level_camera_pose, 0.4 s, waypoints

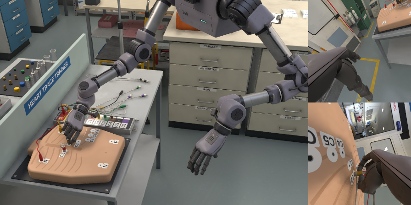R -382 976 1148, -56 72 -42, 27 -32 -91, 0, tips 11 37 107, 22 57 110, 5 45 63, -12 43 56, -28 40 51. L 178 903 947, 0 100 0, 83 0 56, 96, tips 15 12 123, 26 -105 124, 5 -106 125, -16 -106 122, -40 -102 103. Base. Camera 1044, 0 56 83, 100 1 0
R405744537444572458527468409000t500500500i500500500m500500500r500500500l500500500 L544726487500600500583500556096t500500500i500500500m500500500r500500500l500500500 B500500500

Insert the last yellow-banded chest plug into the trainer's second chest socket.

R406747538445572458527467409000t509525485i498475479l500499501 L545726487500600500583500556096
